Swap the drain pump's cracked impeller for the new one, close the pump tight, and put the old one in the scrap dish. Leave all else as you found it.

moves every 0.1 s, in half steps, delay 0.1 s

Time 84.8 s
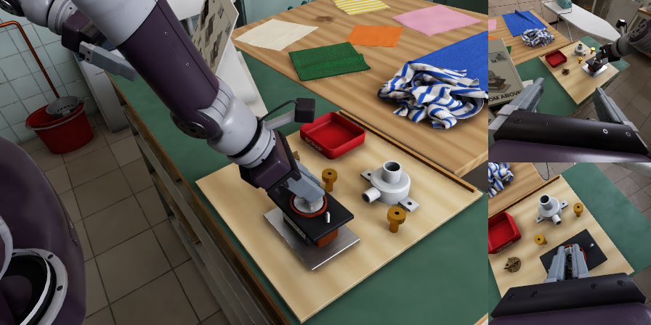C541 R516600345560580509514500401014e457493316 L449560395582556485476508403094e380470375

R500504498500500500532
hold
hold
R498504502
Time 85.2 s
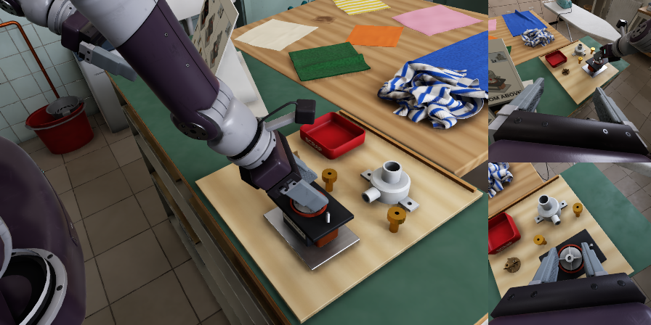C541 R516600344560580509514500401046e457494315 L449560395582556485476508403094e380470375

R498500502
R498488502
R505474503
R531472515500502500500
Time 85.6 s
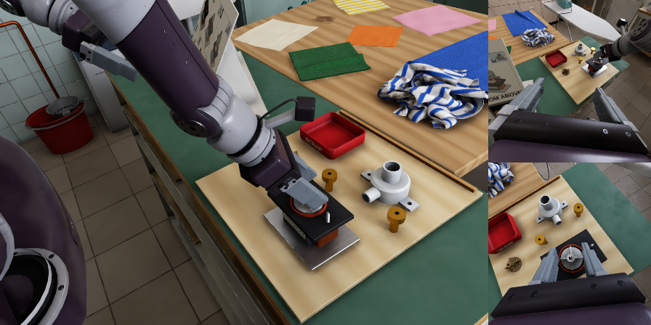C541 R516598345560580509514500401046e457493315 L449560396582556485476508403094e380470374

R560482529500504498500
R580492539
R589496546502502498500
R591498548502502498500
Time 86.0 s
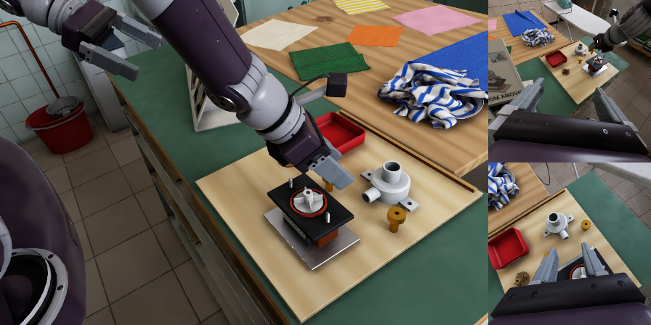C541 R529596351560580507512500401046e463492319 L449560396582556485477508403094e380470374

R589498546501502496500
R578500540501504496500
R560504531
R534510519
